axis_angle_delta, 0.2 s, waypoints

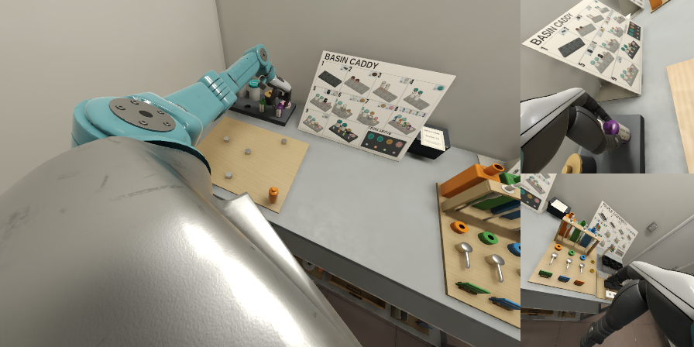R 461 -391 261, 0 -1 -100, 100 0 0, 96, tips 15 -12 123, 21 106 124, 4 106 125. L 563 572 74, 0 1 -100, -95 32 1, 15, tips 16 -25 124, 15 -65 126, 6 -45 62. Base. Camera 106 59 538, 32 47 -82, 83 -56 0

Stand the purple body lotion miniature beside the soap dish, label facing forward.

left position: 0.0 0.0 0.0; gripper: 1.3; index: 0.0 0.0 0.0; middle: 0.0 0.0 0.0
base: 0.0 0.0 0.0
